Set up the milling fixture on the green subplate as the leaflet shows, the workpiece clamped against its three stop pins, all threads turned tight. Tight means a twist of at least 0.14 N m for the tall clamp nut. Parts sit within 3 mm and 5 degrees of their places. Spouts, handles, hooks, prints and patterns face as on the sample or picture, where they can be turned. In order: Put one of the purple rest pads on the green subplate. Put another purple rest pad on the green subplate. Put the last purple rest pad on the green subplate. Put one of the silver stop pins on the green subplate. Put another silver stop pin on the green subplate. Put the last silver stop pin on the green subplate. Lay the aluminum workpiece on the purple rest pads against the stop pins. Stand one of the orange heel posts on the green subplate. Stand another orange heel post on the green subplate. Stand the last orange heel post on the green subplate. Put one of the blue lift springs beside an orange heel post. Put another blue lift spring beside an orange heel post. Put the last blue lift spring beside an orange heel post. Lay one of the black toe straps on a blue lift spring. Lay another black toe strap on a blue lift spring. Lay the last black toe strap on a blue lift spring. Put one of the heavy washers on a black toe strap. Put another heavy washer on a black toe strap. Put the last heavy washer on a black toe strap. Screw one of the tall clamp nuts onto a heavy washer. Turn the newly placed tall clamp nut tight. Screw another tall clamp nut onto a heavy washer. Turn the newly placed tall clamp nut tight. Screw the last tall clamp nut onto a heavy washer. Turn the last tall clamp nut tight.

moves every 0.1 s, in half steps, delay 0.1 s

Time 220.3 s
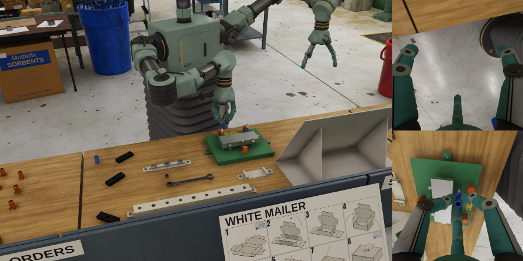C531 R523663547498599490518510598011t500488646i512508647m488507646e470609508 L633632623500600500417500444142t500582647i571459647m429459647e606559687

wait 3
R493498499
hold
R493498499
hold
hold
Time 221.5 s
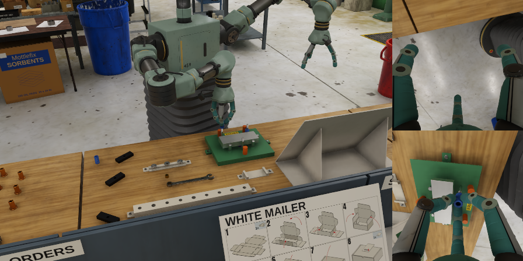C531 R522663547498599490518511598011t500488646i512507646m488507646e469609508 L633632623500600500417500444142t500582647i571459647m429459647e606559687

R496506502
R496510502
R496508502
R497504500
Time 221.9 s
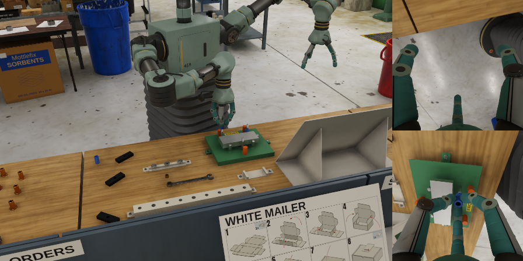C531 R522664547498599490518511598011t500488647i512507646m488508646e469610508 L633632623500600500417500444142t500582647i571459647m429459647e606559687

hold
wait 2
R497506500
R496514502
R496520502
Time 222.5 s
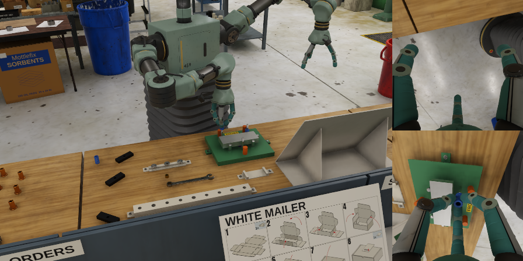C531 R522665547498599490518511598011t500488647i512507646m488508646e469611508 L633632623500600500417500444142t500582647i571459647m429459647e606559687

R497520500
R497522500t501508496m511494494
R497526500
R496530502
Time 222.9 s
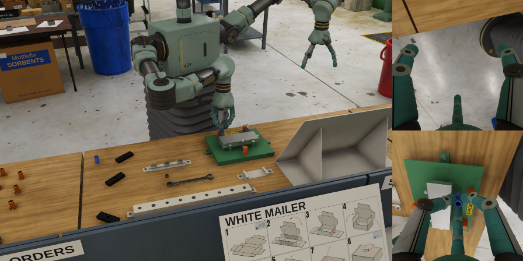C531 R522668547498599490518510598011t500488647i512507646m488508646e469614508 L633632623500600500417500444142t500582647i571459647m429459647e606559687

R497528500
R497520500
hold
hold
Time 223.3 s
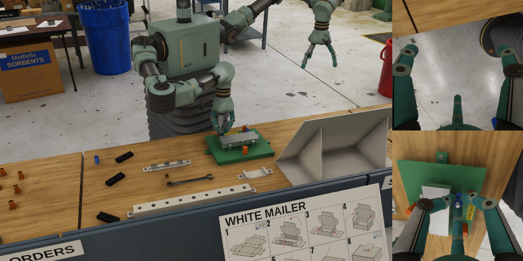C531 R522674547498599490518510598011t500488646i512507646m488507646e468617509 L633632623500600500417500444142t500582647i571459647m429459647e606559687

hold
hold
Rt500504499i493497497m506497498
Rt500499500i499500500m501500500
Rt500498500i501501500m499501500
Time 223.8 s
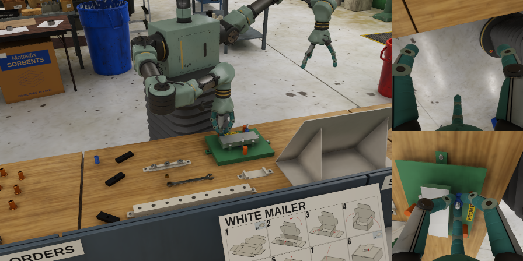C531 R522674547498599490518510598011t500488647i512507647m488507647e468617509 L633632623500600500417500444142t500582647i571459647m429459647e606559687

Rt500497499i503501499m498501499
Rt500497499i503502499m497502499
Rt500491500i507504500m493504500
Ri505503500m494503500
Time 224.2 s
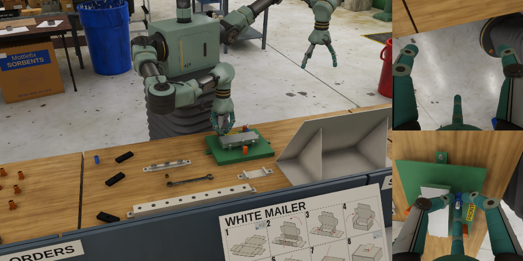C531 R522674547498599490518510598016t500485646i514508646m486508647e468617509 L633632623500600500417500444142t500582647i571459647m429459647e606559687

Rm496502500
hold
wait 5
R499490502
R499476502
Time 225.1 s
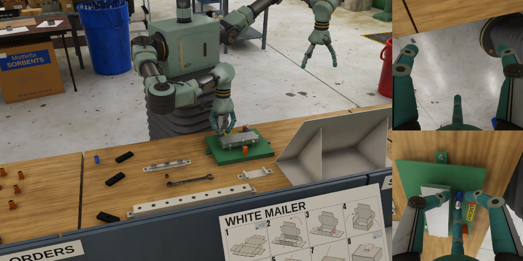C531 R522674547498599490518510598030t500477647i520512646m480511646e468617509 L633632623500600500417500444142t500582647i571459647m429459647e606559687

R496458499
R490446497
R478448492
R462460489
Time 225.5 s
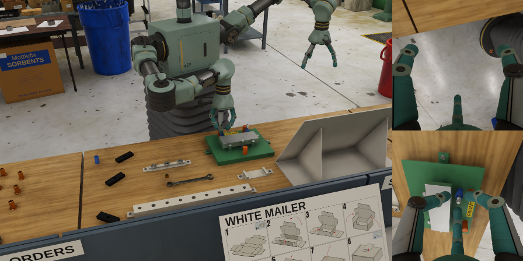C531 R522669546498599490518511598030t500477647i520512646m480511646e468614508 L633632623500600500417500444142t500582647i571459647m429459647e606559687

R442476479502500501500
R421490469
R400496460503500500500
R386500455
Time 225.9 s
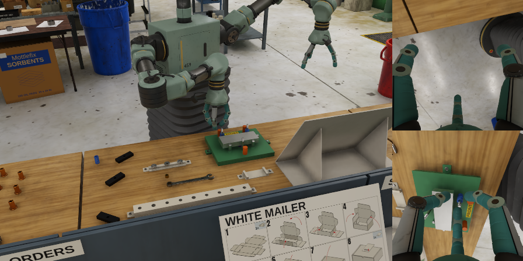C531 R514664543498599490518510598030t500477647i520512646m480511646e460610506 L633632623500600500417500444142t500582647i571459647m429459647e606559687

R376502452503500500500
R370502449503500500500
R370502449504500501500
R371502448503500500500
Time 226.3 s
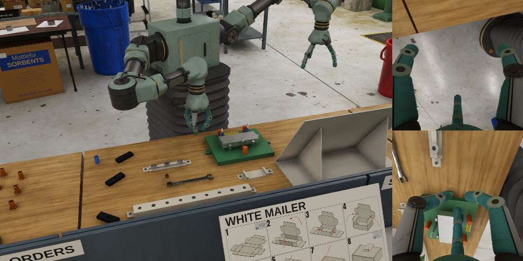C531 R495664535499600492518508598030t500477647i520512646m480511646e435610504 L633632623500600500417500444142t500582647i571459647m429459647e606559687

R370502449503500500500
R367502453503500500500
R366502460503500500500
R365502467503500500500
